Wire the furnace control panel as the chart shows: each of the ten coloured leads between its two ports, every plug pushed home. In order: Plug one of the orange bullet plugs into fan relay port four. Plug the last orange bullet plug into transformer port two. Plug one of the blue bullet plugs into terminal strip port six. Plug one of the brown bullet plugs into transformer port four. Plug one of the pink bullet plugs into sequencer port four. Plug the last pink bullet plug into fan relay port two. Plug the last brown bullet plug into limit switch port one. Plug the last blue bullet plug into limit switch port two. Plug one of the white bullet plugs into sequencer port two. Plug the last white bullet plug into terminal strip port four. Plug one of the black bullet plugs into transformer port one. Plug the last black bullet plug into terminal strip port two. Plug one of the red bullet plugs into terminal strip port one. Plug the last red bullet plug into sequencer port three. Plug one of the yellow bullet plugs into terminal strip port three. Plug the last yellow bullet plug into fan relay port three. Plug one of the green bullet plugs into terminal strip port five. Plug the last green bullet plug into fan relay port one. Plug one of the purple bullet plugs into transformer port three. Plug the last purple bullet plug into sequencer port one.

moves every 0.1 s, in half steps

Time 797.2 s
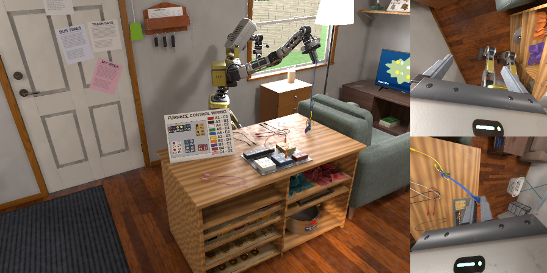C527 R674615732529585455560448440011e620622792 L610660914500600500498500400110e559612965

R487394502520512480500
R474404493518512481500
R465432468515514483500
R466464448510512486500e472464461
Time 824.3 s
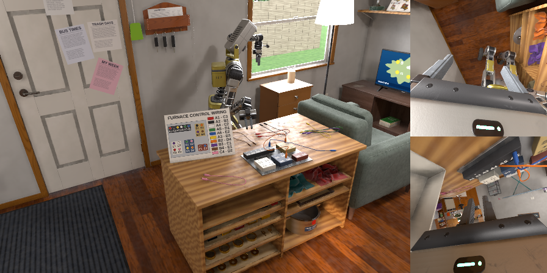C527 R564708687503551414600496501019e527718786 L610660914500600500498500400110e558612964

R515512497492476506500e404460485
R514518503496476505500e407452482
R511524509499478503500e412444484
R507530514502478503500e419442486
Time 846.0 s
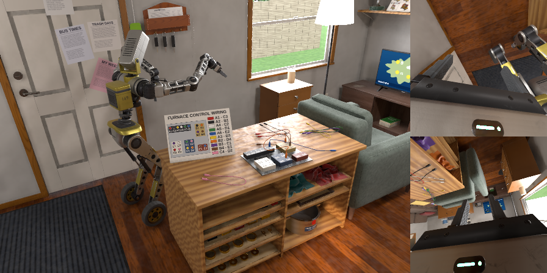C527 R530659830567570525464500593043e470649753 L389705841500600500493500400110e332613867

R500500500 B463498567
R498500501500498500500 B461498571
B459497574
B457497577
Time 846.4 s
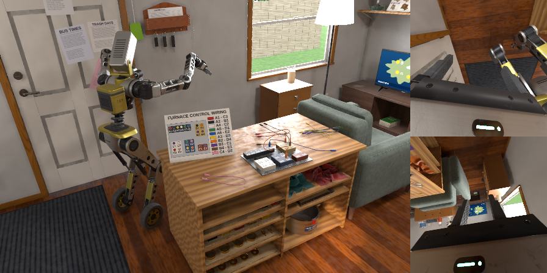C527 R498659852560570539445500583043e456649764 L358705833500600500514500401110e297613847

B455496580
B454496582
B453496584
R500500500 B453497585
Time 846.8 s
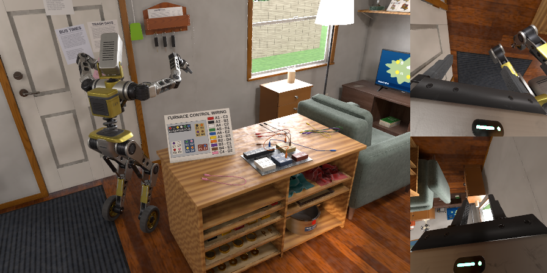C527 R456659868548570553426500567043e437649773 L325705816500600500538500407110e262613814

B453497585
B453496585
L500498500 B453496585
B454496583
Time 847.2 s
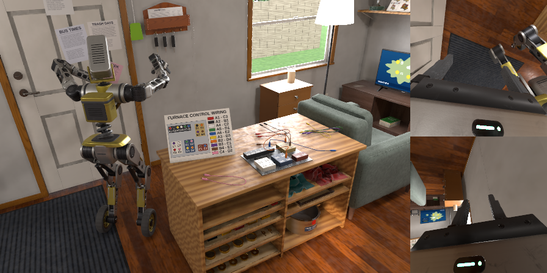C527 R409659873533570563411500546043e415649777 L296705789500600500560500420110e236613771

B455497582
B456497580
B457497577
B458497574
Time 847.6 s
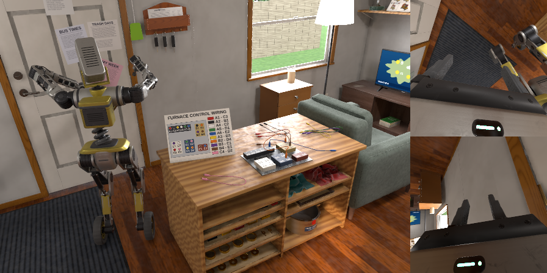C527 R365659868517570570403500524043e394649775 L275705759500600500577500437110e222613727

B461497570
B463498566
B466498562
R502500499 B468499557
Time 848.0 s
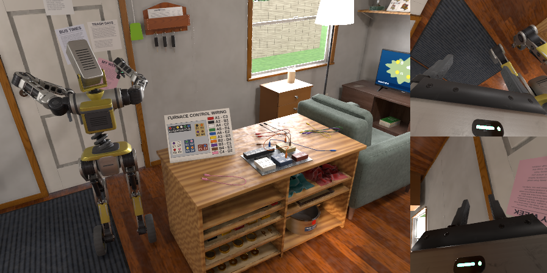C527 R331659855503570572400500504043e378649770 L265705730500600500589500454110e219613688

B471499552
B474499546
R501500502 L501500502 B478499540
B481499534
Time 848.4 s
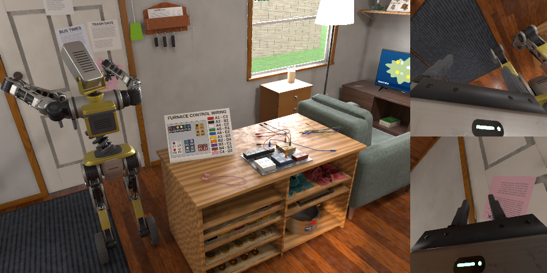C527 R309659841493570571401500489043e367649764 L261704708500600500594500467110e221613660

B485499528
R503500501 B488500522
B492500515
R501502502500502500500 L501502502 B495500508
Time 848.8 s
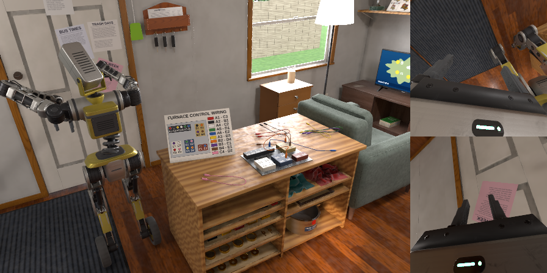C527 R299659834488570571402500482043e363649761 L260705698500600500596500473110e224613648

hold
hold
R500500500
hold
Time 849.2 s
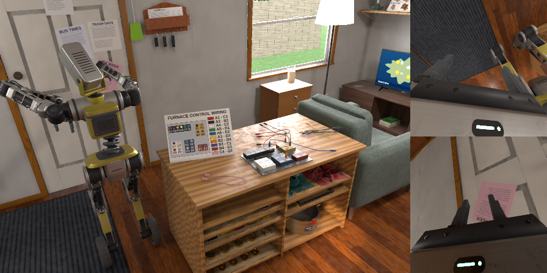C527 R299659834488570571401500483043e362649761 L260705698500600500596500474110e224613647

hold
R500500500 B500500499
B500500491
B500500476
R503500501 L501500502 B500500465
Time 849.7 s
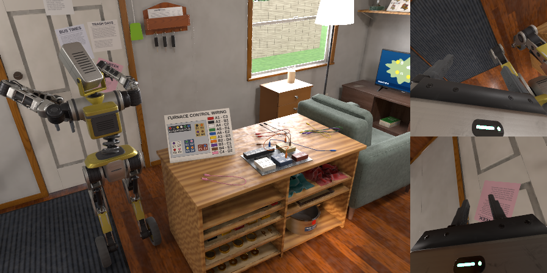C527 R304659835490570571401500486043e366649760 L261705700500600500596500471110e224613651

R504500502 B500500466
B500500479
R496500498 L499500498 B497500494
B492500501
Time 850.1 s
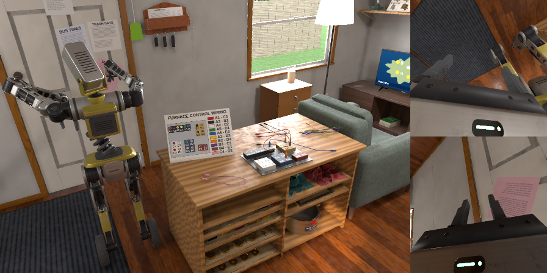C527 R317659837495570571400500493043e374649758 L265705706500600500593500464110e224613659

B484500502
B476500501
B469500500
B462500500
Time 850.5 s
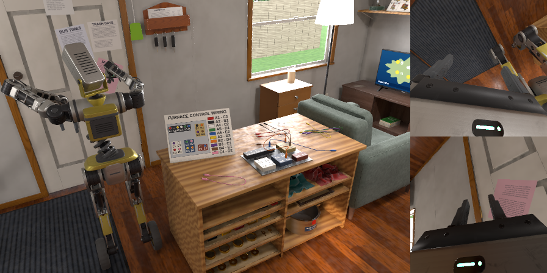C527 R320659828495570571400500492043e377649750 L269705696500600500594500465110e228613650

B455500500
B450500501
B445500501
B440500501
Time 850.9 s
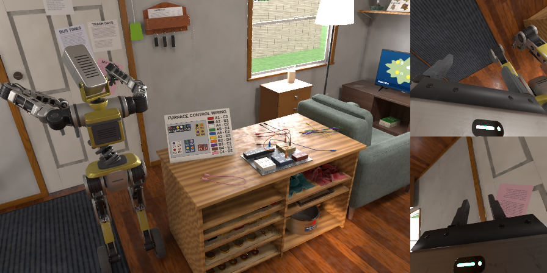C527 R329659809495570572400500492043e386649730 L278705677500600500594500465110e237613630

B436500500
B433500500
B431500501
B429500501
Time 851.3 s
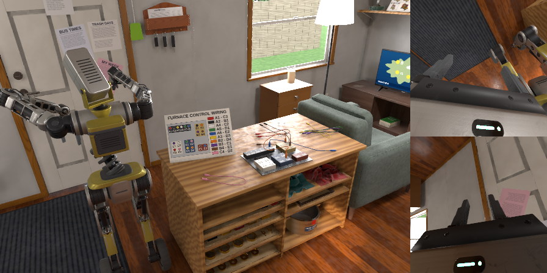C527 R339659786495570572400500492043e398649704 L289705654500600500594500465110e250613604

B428500501
B428500501
B429500501
B431500501
